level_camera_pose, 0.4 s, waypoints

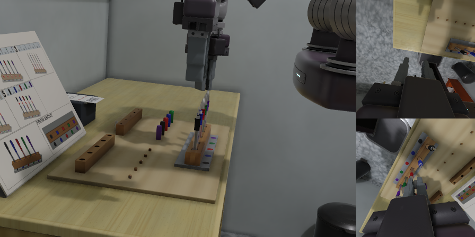R 77 186 1051, 0 100 1, -82 0 -57, 10. L 41 113 755, 0 100 0, 17 0 99, 34. Base. Camera 369, 2 25 97, 100 -9 0
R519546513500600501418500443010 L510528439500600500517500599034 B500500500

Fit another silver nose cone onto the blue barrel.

R519550505500600500422500437000
